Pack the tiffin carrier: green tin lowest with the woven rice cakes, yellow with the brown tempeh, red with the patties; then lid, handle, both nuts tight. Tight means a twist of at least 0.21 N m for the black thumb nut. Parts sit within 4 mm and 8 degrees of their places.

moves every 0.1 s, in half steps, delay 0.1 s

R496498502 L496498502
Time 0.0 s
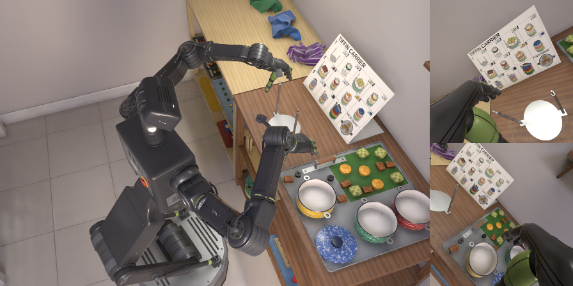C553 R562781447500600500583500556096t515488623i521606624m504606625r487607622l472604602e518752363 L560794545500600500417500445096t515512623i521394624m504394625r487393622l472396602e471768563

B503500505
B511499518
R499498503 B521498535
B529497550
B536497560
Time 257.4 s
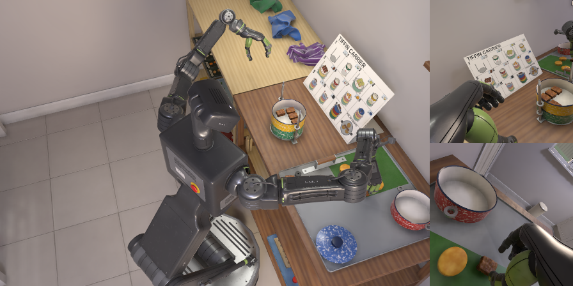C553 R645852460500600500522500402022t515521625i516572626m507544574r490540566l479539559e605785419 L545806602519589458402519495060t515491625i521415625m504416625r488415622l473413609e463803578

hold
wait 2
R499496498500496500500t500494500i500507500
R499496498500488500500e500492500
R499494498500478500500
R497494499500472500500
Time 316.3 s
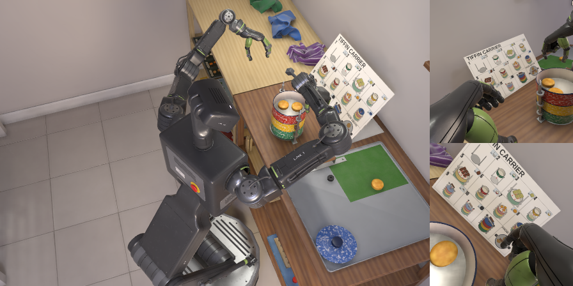C553 R599818535502600496587500550038t515511624i515583626m506543574r490540566l478539560e593762449 L544806602519589458402519495060t515491625i521415625m504416625r488415622l473413609e463803578

R572534424497506497500e530520437
R566540420497506497500e527522436
R562544417495506498500e523524436
R560548416496506500500e518524436
R559546418497506499500
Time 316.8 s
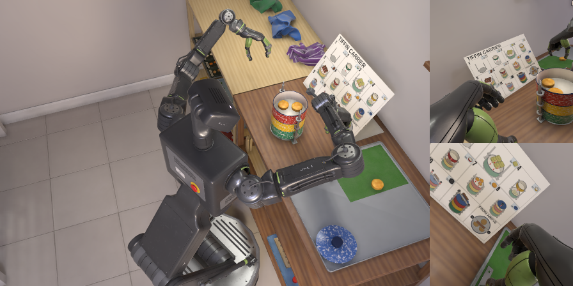C553 R618829514504600492590500545038t515511624i515583626m506543574r490540566l478539560e600767431 L544806602519589458402519495060t515491625i521415625m504416625r488415622l473413609e463803578

R560540418497508497500
R565536418495508498500
R568532421495506498500
R573528421497506497500e501518447
R575522422497508497500e498512455
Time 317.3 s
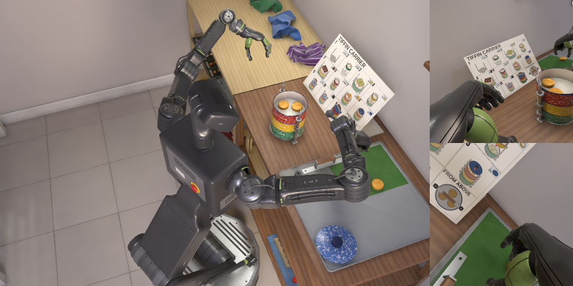C553 R636839493505599488592500539038t515511624i515583626m506543574r490540566l478539560e603774414 L545806602519589458402519495060t515491625i521415625m504416625r488415622l473413609e463803578

R577516426497508497500
R578514427497506499500
R571518432497506499500
R558524442497504497500
R535528465
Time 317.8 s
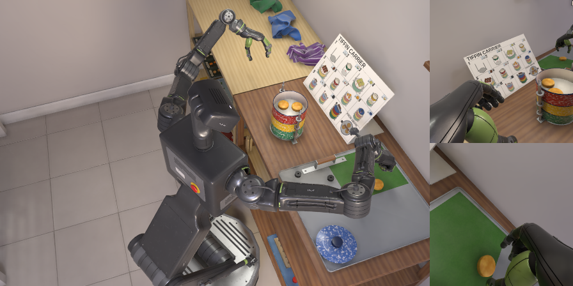C553 R657845474505599484594500533038t515511624i515583626m506543574r490540566l478539560e603779402 L545806602519589458402519495060t515491625i521415625m504416625r488415622l473413609e463803578

R513528486499502498500e502506506
R501516497
hold
hold
hold
hold
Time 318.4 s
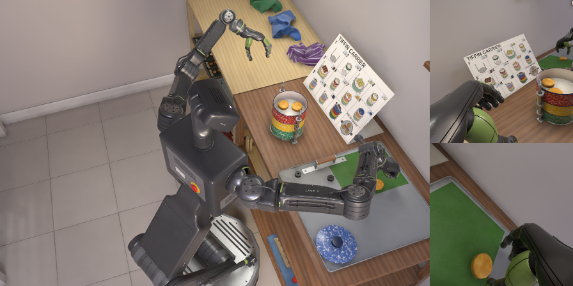C553 R661850471506598484595499532038t515511624i515583626m506543574r490540566l478539560e603781402 L545806602519589458402519495060t515491625i521415625m504416625r488415622l473413609e463803578

hold
R498498501
R496498502
hold
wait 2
R497508499
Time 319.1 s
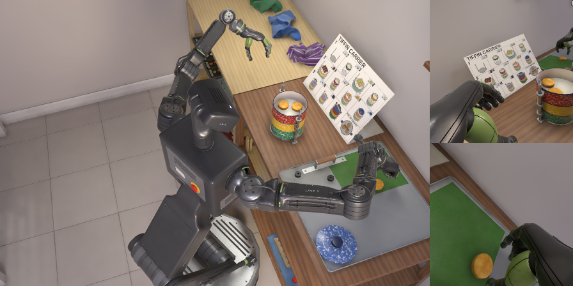C553 R660850471506598484595499532038t515511624i515583626m506543574r490540566l478539560e603781402 L545806602519589458402519495060t515491625i521415625m504416625r488415622l473413609e463803578

R497522497t500503500i500497500
R497536497t500505500m500500499r500500499l500500499
R497540497500500500500t500502500m500500501r499500500l501500500
R497534497t500504500i500497500m500501500
R497522499t500503500i500495500m500500501r500500501
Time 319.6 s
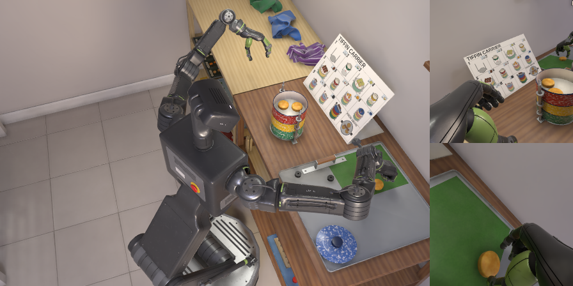C553 R660857471506598484595500532033t515514624i515581626m506543574r490540566l479539559e604783403 L545806602519589458402519495060t515491625i521415625m504416625r488415622l473413609e463803578

R497512499t500504500i500495500
R497506499t500504500i500494500
Rt500499500i500497500
R499500498t501503499i501495499m500500499r500500499l500500499
Rt501507499i501492498m500500497r500500497l500500497
Ri501493499
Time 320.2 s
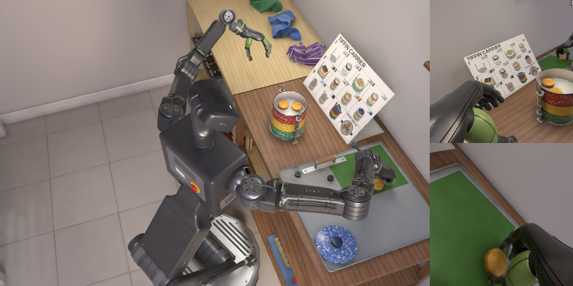C553 R660861471506598484595500532028t515516624i515575625m506543574r490540566l479539559e604785404 L545806602519589458402519495060t515491625i521415625m504416625r488415622l473413609e463803578

R497496499t500508499i500493499m500500497r500500497l501500497
R494482501m500500497r500500497l501501497
R486468504i501493499m500500497r500500497
R457466512m500500497r500500497l500500498e497478497
R424474520m500500497l500501498e497480499
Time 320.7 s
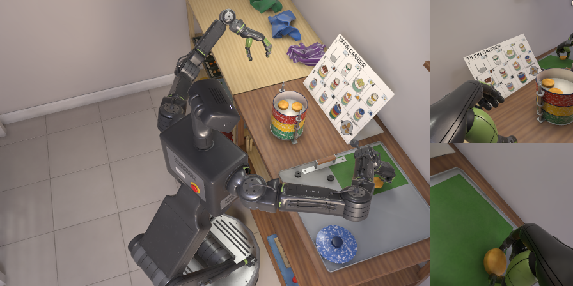C553 R658857471506599484595500532027t515518624i515575625m506543569r490540561l479540555e604784403 L545806602519589458402519495060t515491625i521415625m504416625r488415622l473413609e463803578

R403482527500502500500
R396486532m500500497r500501499
R398484542498502501500
R405472552498502501500e505480552
R418458563m500501499r499501499l500501499e503470564
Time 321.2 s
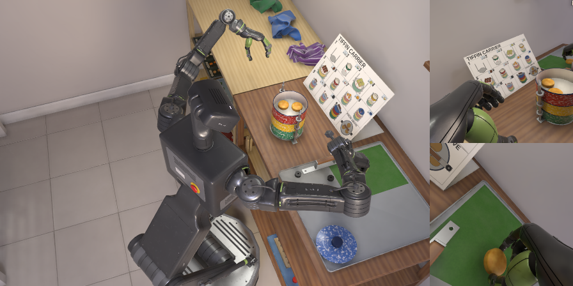C553 R632853480506598484595500531027t515518624i515575625m506543565r491540559l479541553e603780404 L545806602519589458402519495060t515491625i521415625m504416625r488415622l473413609e463803578

R433446572500502500500e500466572
R451436578e495466580
R463430581r500501499e491466580
R467426581e486466578
R469426581500502500500e479466579
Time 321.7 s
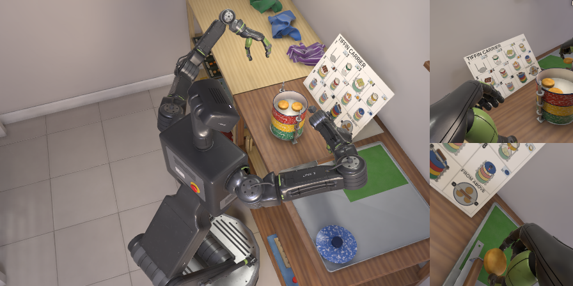C553 R617837500506598483595500530027t515518624i515575625m506544564r490542558l479542552e603772423 L545806602519589458402519495060t515491625i521415625m504416625r488415622l473413609e463803578

R467428581e474468581
R465430580e471474580
R458434579500502500500e465474580
R451444578e459476581
R436456575502502499500e454482581
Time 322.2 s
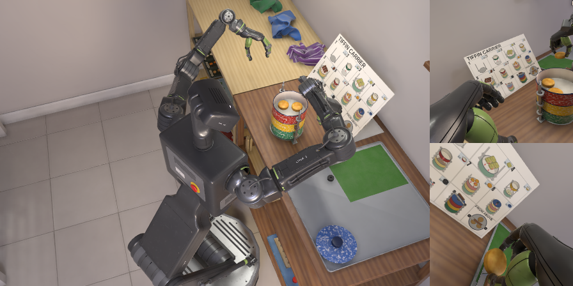C553 R607819522505598483596500528027t515518624i515575625m506544564r490542557l479542552e595763444 L544806602519589458402519495060t515491625i521415625m504416625r488415622l473413609e463803578

R424468572e450490580
R414484563e448496577
R408496555500502500500e448502572
R410508543e451506564
R418514533
